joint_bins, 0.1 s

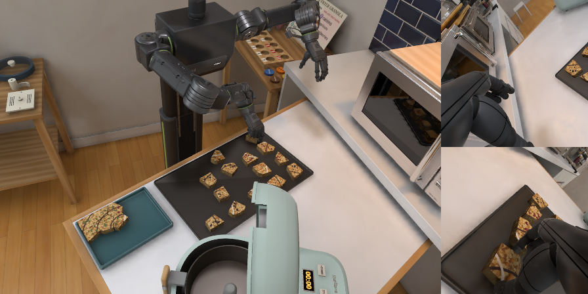R joints 88 -3 -119 112 41 -81 121, 369 103 27, 0 0 -100, 99 16 0, 28, tips 13 10 104, 13 65 105, 5 37 60, -8 34 54, -18 33 49. L joints 151 86 -126 137 82 -80 51, 401 300 296, 0 -1 -100, -100 0 0, 81, tips 13 10 103, 18 -89 104, 3 -90 105, -11 -90 102, -24 -88 86. Torso joints 903. Base. Camera 1141 -608 991, -58 40 -71, 53 85 5

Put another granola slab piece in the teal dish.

135 130 132 133 135 126 128 41 128 128 128 128 128 128 128 128 127 128 128 128 128 128 127 129 127 129 127 130 127 128 255 128 128 128 128 128 128 128 128 128 128 128 128 128 128 128 125 128 128 128
